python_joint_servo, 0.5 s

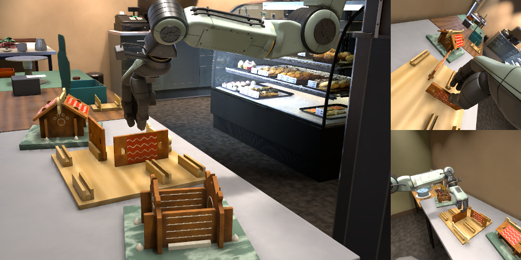R joints 9 12 87 -36 -93 78, 562 -194 117, 1 0 -100, -1 -100 0, 17, tips 19 38 148, 30 74 150, 8 75 150, -13 48 79. Torso joints 822. Camera 898 668 371, -47 -83 -29, -87 49 1
arm.servo_j([0.152, 0.217, 1.523, -0.636, -1.615, 1.360])
arm.gripper.move(0.017)
arm.move_thumb(0.019, 0.038, 0.148)
arm.move_index(0.030, 0.074, 0.150)
arm.move_middle(0.008, 0.075, 0.150)
arm.move_ring(-0.013, 0.048, 0.079)
torso.move(0.822)

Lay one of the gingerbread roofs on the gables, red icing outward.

arm.servo_j([0.148, 0.224, 1.491, -0.638, -1.611, 1.390])
arm.move_thumb(0.020, 0.038, 0.148)
arm.move_ring(-0.013, 0.049, 0.079)
